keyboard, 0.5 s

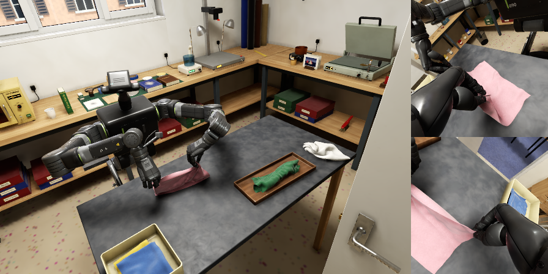R -269 708 768, -11 97 24, 57 26 -78, 0, tips 15 44 124, 22 50 126, 7 51 127, -12 47 122, -27 49 109. L -99 707 893, -7 100 7, 99 6 15, 0, tips 15 -40 125, 21 -53 127, 2 -49 125, -12 -47 122, -28 -49 109. Base. Camera 823, -4 54 84, 100 8 0

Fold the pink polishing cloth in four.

R> d18 f26 s26 i3 j2 L> d17 f27 s27 k1 q5
